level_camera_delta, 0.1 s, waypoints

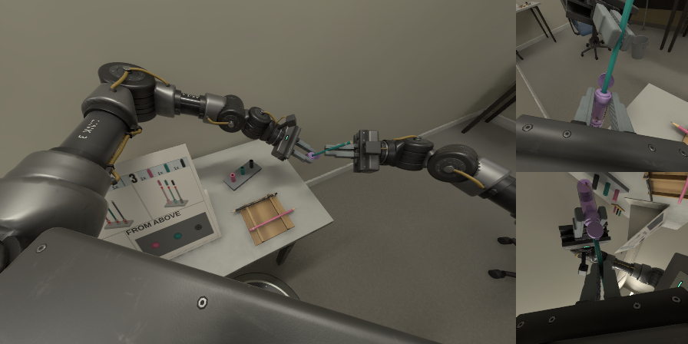R 202 346 352, -99 8 14, -8 50 -86, 7. L 172 412 393, 86 45 -22, -40 36 -84, 23. Base. Head 14 52. Camera 549, 0 78 62, 100 0 0

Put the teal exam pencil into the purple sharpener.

R502504504503490494493 L501500500500501499477 B500500500 E497500
